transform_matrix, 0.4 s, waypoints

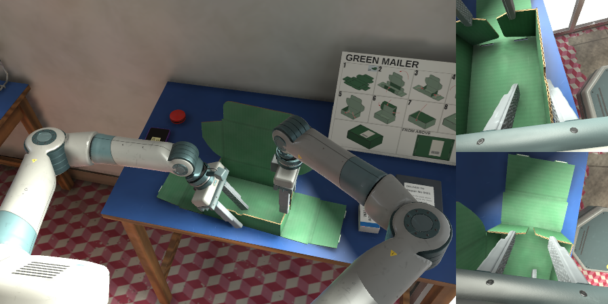R 627 -194 85, 1 0 -100, -100 2 -1, 64. L 576 -72 18, 4 -54 -84, -100 -1 -4, 49. Base. Camera -36 -312 1080, 59 25 -76, 32 -94 -6
right matrix: -0.019 -1.000 0.012 0.627 -1.000 0.019 -0.004 -0.194 0.004 -0.012 -1.000 0.085; gripper: 0.064
left matrix: -0.012 -0.999 0.035 0.576 -0.843 -0.009 -0.538 -0.072 0.538 -0.036 -0.842 0.018; gripper: 0.049
base: 0.000 0.000 0.000

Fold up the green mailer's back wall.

right matrix: -0.017 -1.000 0.000 0.627 -1.000 0.017 0.001 -0.191 -0.001 0.000 -1.000 0.075
left matrix: -0.002 -1.000 -0.001 0.574 -0.847 0.002 -0.532 -0.075 0.532 -0.001 -0.847 0.001
